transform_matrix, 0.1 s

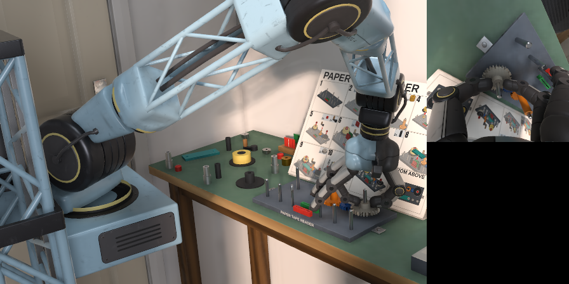R 640 -74 34, 0 18 -98, -77 62 12, 18, tips 0 -22 157, 30 110 167, 0 20 160, -30 110 168. Base. Camera -195 -1006 621, 43 85 -32, 87 -48 -9
matrix: -0.635 -0.772 -0.004 0.640 -0.760 0.624 0.179 -0.074 -0.136 0.117 -0.984 0.034; gripper: 0.018; thumb: 0.000 -0.022 0.157; index: 0.030 0.110 0.167; middle: 0.000 0.020 0.160; ring: -0.030 0.110 0.168
base: 0.000 0.000 0.000

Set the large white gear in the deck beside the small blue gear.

matrix: -0.637 -0.771 -0.001 0.641 -0.759 0.627 0.177 -0.075 -0.136 0.114 -0.984 0.028; gripper: 0.003; thumb: 0.000 -0.021 0.157; index: 0.030 0.111 0.168; middle: 0.000 0.017 0.159; ring: -0.030 0.110 0.167
